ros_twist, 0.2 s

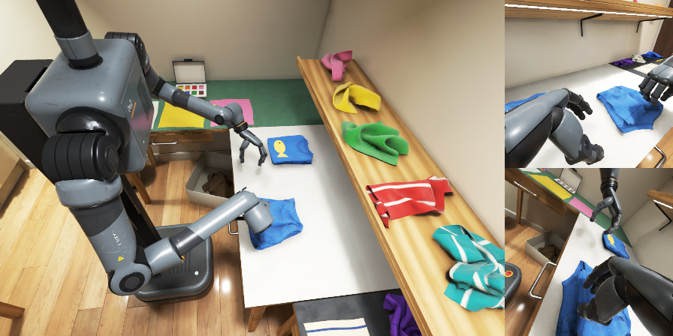R 443 -144 886, -1 -2 -100, 33 94 -2, 28, tips 17 25 124, 26 69 124, 6 69 125, -15 69 121. L 462 111 927, -15 -53 -84, -97 25 2, 59, tips 16 -9 123, 27 -85 124, 6 -85 125, -16 -85 121. Base. Camera 328 -573 1721, 13 63 -77, 99 -14 5

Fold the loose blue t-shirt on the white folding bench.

right_twist: {linear: {x: -0.023, y: 0.045, z: -0.041}, angular: {x: 0.03, y: -0.05, z: 0.58}}
right_gripper: {position: 0.027}
right_thumb: {thumb_x: 0.000, thumb_y: 0.000, thumb_z: 0.000}
right_index: {index_x: 0.000, index_y: 0.000, index_z: 0.000}
right_middle: {middle_x: 0.000, middle_y: 0.000, middle_z: 0.000}
right_ring: {ring_x: 0.000, ring_y: 0.000, ring_z: 0.000}
left_twist: {linear: {x: -0.020, y: 0.057, z: 0.004}, angular: {x: -0.34, y: 0.03, z: 0.08}}
left_gripper: {position: 0.059}
left_thumb: {thumb_x: 0.000, thumb_y: 0.000, thumb_z: 0.000}
left_index: {index_x: 0.000, index_y: 0.000, index_z: 0.000}
left_middle: {middle_x: 0.000, middle_y: 0.000, middle_z: 0.000}
left_ring: {ring_x: 0.000, ring_y: 0.000, ring_z: 0.000}
cmd_vel: {linear: {x: 0.000, y: 0.000}, angular: {z: 0.00}}
